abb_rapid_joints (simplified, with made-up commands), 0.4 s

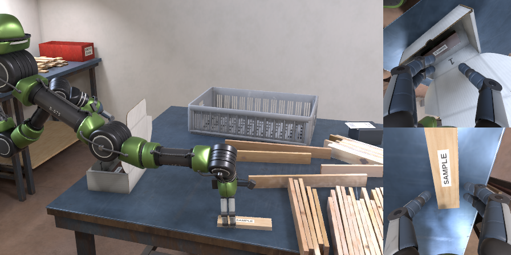R joints 61 53 40 40 -94 81, 470 -783 24, 6 -8 -99, -79 -62 0, 63, tips 0 -41 146, 12 40 146, -12 39 146. L joints -62 17 121 -36 -89 -131, 394 -217 163, 25 -34 -91, 96 -3 27, 44, tips 0 31 145, 12 -30 147, -12 -31 147. Torso joints 520. Base. Camera -373 -1494 717, 65 68 -34, 72 -69 -1
T_ROB_R: MoveAbsJ [61.5,53.2,40.2,40.4,-94.2,80.9], v10, fine, tool0;
T_ROB_R: g_MoveTo 63.3;
T_ROB_R: Set_thumb [0.0,-40.7,145.6];
T_ROB_R: Set_index [11.5,39.9,146.4];
T_ROB_R: Set_middle [-11.5,39.4,146.3];
T_ROB_L: MoveAbsJ [-62.3,17.5,121.1,-36.0,-88.6,-131.0], v10, fine, tool0;
T_ROB_L: g_MoveTo 44.3;
T_ROB_L: Set_thumb [0.0,30.9,145.1];
T_ROB_L: Set_index [11.5,-30.4,146.7];
T_ROB_L: Set_middle [-11.5,-30.7,146.6];
Set_torso [519.5];
Set_base [0.0,0.0,0.0];

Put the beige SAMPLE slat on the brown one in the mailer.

T_ROB_R: MoveAbsJ [61.5,53.5,38.3,40.4,-92.9,79.8], v20, fine, tool0;
T_ROB_R: g_MoveTo 49.0;
T_ROB_R: Set_thumb [0.0,-32.9,145.6];
T_ROB_R: Set_index [11.5,32.2,146.5];
T_ROB_R: Set_middle [-11.5,32.9,146.3];
T_ROB_L: MoveAbsJ [-62.3,17.5,121.0,-36.0,-88.5,-131.0], v10, fine, tool0;
T_ROB_L: g_MoveTo 32.0;
T_ROB_L: Set_thumb [0.0,24.9,144.3];
T_ROB_L: Set_index [11.5,-24.9,145.8];
T_ROB_L: Set_middle [-11.5,-24.7,145.7];
Set_base [0.2,0.1,0.0];
